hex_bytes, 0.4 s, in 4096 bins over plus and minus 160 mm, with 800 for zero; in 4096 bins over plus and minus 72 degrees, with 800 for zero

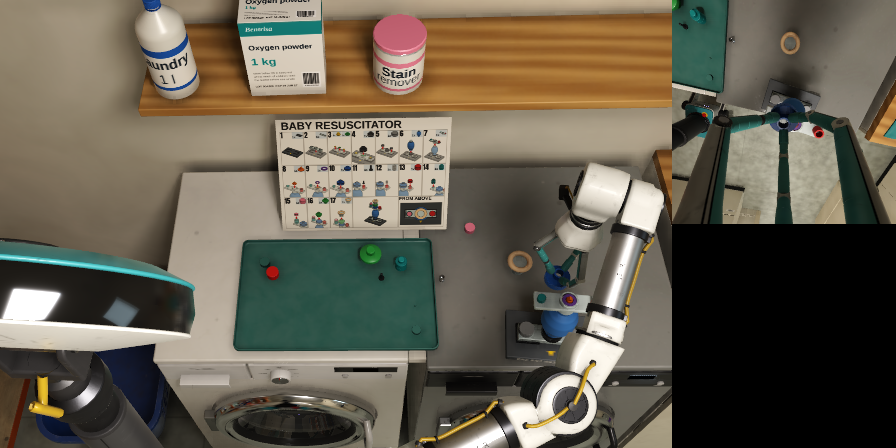R 403 1292 697, -1 100 0, 95 1 -30, 16, tips 0 -14 199, 11 8 198, -15 8 199. Base. Camera 1564, -3 84 54, 100 4 0

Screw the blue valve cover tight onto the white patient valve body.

7769339558008037E5FD7800800800800800800800800800800800800
